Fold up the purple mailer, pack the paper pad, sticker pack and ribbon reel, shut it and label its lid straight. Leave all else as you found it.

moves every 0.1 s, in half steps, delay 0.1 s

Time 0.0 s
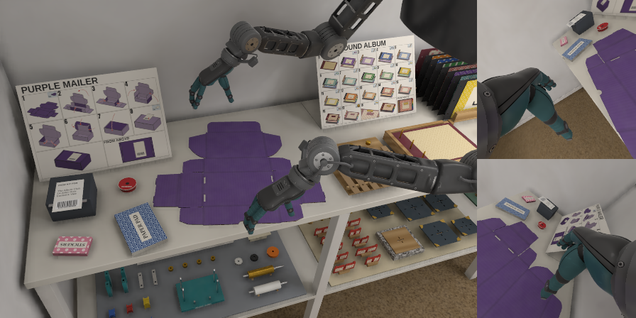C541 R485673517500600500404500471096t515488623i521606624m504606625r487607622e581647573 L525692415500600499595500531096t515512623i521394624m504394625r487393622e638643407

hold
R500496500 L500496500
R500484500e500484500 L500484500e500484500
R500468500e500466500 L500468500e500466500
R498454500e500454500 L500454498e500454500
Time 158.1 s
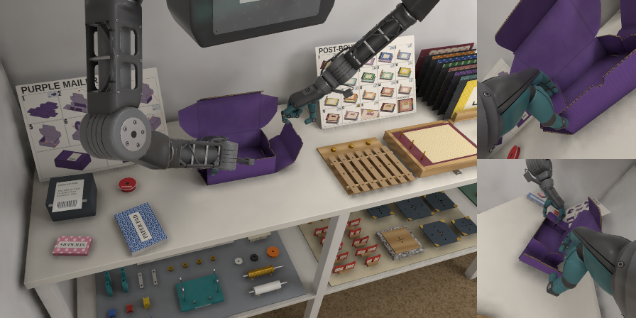C541 R554693517487599497403487479034t515513609i515581611m506544574r490540566e633574523 L484707485480594526516530406062t515492625i520415626m504414625r487422622e447613397

R565500519497500510500
R539500512499500506500
R510502503
hold
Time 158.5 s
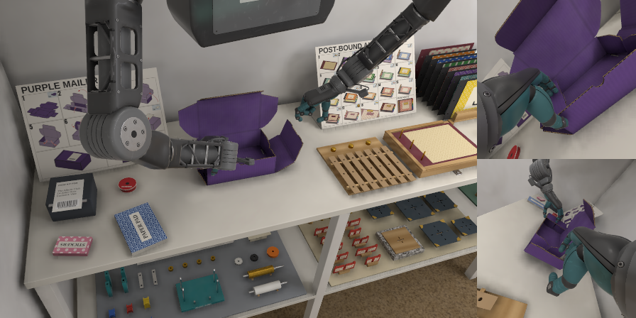C541 R564693520481598496404481479034t515513609i515581611m506544574r490540566e635572515 L484707485480594526516530406062t515492625i520415626m504414625r487422622e447613397

R500500500
Rt500500501i500501501
Rt501497506i500506507m500500509r500499504
Rt501489512i502515513m499508529r500500523
Rt501481513i504520512m498535547r498524549
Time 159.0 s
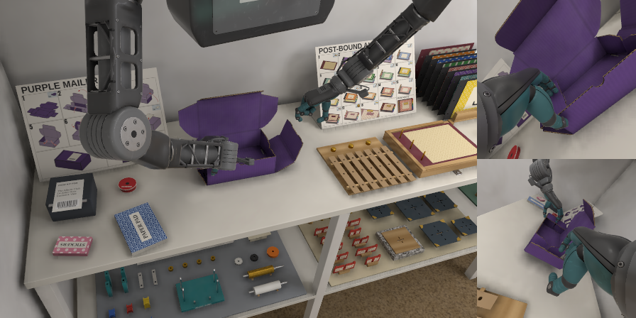C541 R564693520481598496404481479038t516511613i515585616m506543580r490539568e635572515 L484707485480594526516530406062t515492625i520415626m504414625r487422622e447613397

Rt498479508i505514507m498555540r498552551
Rt499486502i502509501m499549521r497564531
Ri502503499m500526504r500540508
Rm500514499r500517498
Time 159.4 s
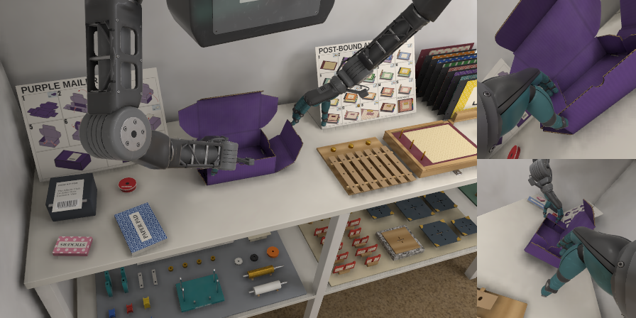C541 R564693520482598496404481479096t515489623i519604625m504596626r487594624e635572515 L484707485480594526516530406062t515492625i520415626m504414625r487422622e447613397

Rt500499500r500508498
hold
R522514505501500503500m500502500
R560540516499500506500
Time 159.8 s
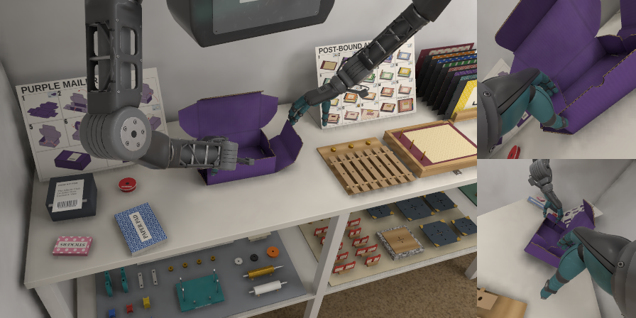C541 R564693520481598496404481479096t515488623i521606624m504606625r487606622e635572515 L484707485480594526516530406062t515492625i520415626m504414625r487422622e447613397

R566544517499502506500
R536524512
R510506503
hold
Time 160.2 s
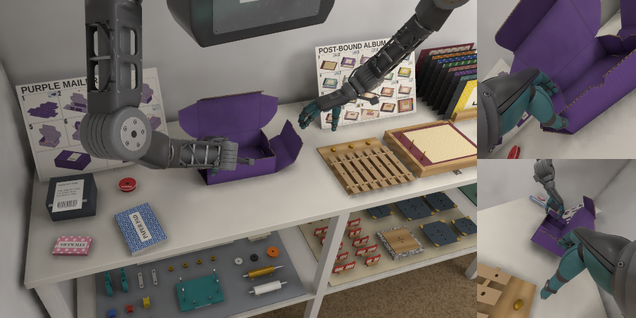C541 R574699522478597496405477480096t515488623i521606624m504606625r487607622e634577509 L484707485480594526516530406062t515492625i520415626m504414625r487422622e447613397

hold
R489526499499500506500t500513501i500483501m500488500r500488500
R476550494498500512500
R458546489495500522500t500513501i501486501m500488500r500488500
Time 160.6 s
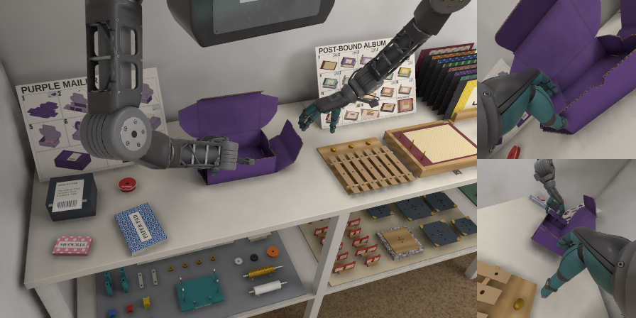C541 R572703522475597495405475480090t515493624i520596625m504600625r487600622e633579509 L484707485480594526516530406062t515492625i520415626m504414625r487422622e447613397

R453524486492500528500i501487500m500488500r500488500
R440498484493498530500i500488500m500488500r500488500
R429478480495500527500i500495500m500488500r500488500
R416468476496500520500t500502498i500497500m500495500r500495500
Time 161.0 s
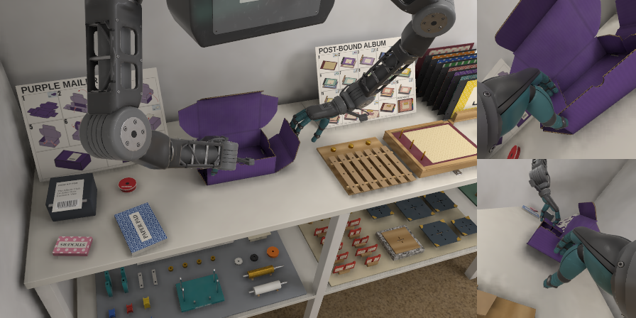C541 R560706519456590491413456481063t515504626i521579625m504584625r487585622e626593504 L484707485480594526516530406062t515492625i520415626m504414625r487422622e447613397

R409472472496500512500t500508499m500495500r500495500
R411482476t500510500
R422494477501500498500t500502500i500498500m500498500
R435506481503500495500t500511499i500494499m500496499
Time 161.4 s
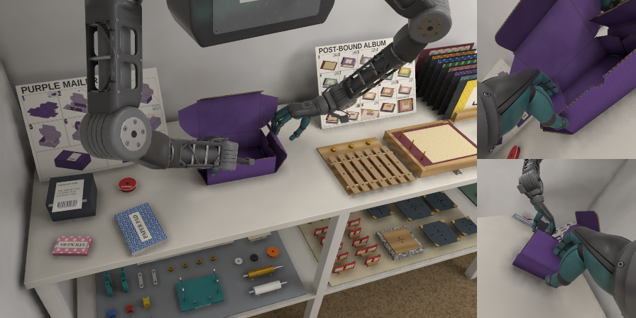C541 R542701514450586489416449482051t515512624i521577625m504578625r487579622e624596502 L484707485480594526516530406062t515492625i520415626m504414625r487422622e447613397

R447514485502500492500t501520497i499489498m500493498
R464520492502498492500t501521497m500494499
R474524498501496494500t500496501i500508501m500503501
R480524499504498488500t499487502i501512502
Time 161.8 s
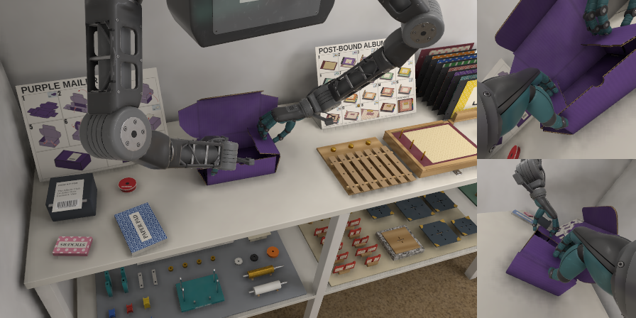C541 R531705511455589490413454480028t516528623i520570624m504573624r487578622e620601503 L484707485480594526516530406062t515492625i520415626m504414625r487422622e447613397

R481522497508500481500t499485502i501513502
R488520493509502478500t499495500i500504500
R489520494510502476500i500499500
R491522495511502479500t500501500i500497500
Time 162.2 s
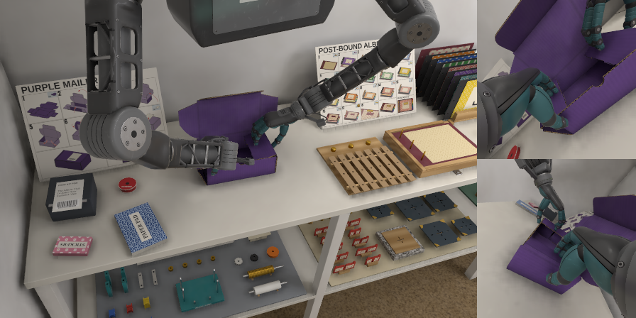C541 R529709511467594495408466479050t515515624i521581626m504578625r487578622e619602506 L484707485480594526516530406063t515492625i520415626m504414625r487422622e447613397

R492520498511502483500
R497512496507502490500
Ri500499500
R503502499501500498500
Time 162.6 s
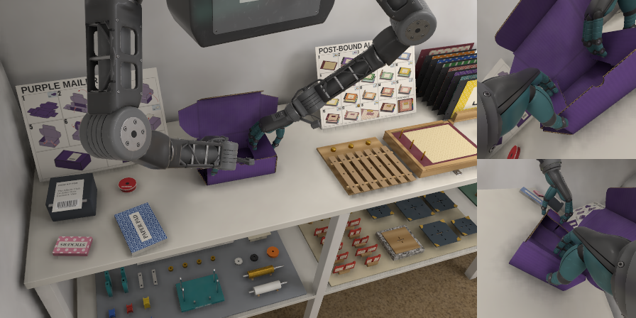C541 R527712511476597502405477478048t515516624i521579626m504579625r487578622e619602511 L484707485480594526516529406063t515492625i520415626m504414625r487422622e447613397

Ri500498500
hold
R500504500501500498500t500505500i500499500r500495500
R499508502508500493500m499500500
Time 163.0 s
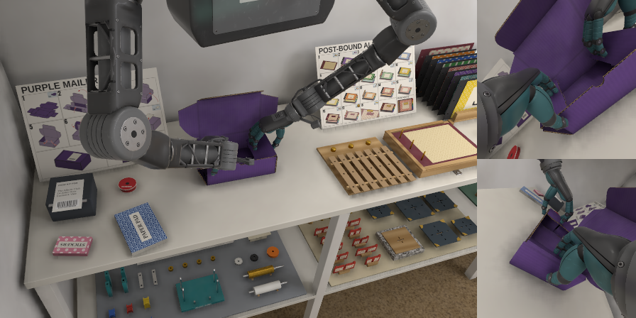C541 R527712511477597502405478478047t515516624i521578626m504578625r487577622e619602512 L484707485480594526516529406063t515492625i520415626m504414625r487422622e447613397

R497514505515502490500t500505500m500501500r500495500
R500514504519504490500t500504500r500495500
R500514500523504494500t500504500r500499500
R498512499525502500500t500504500r500501500
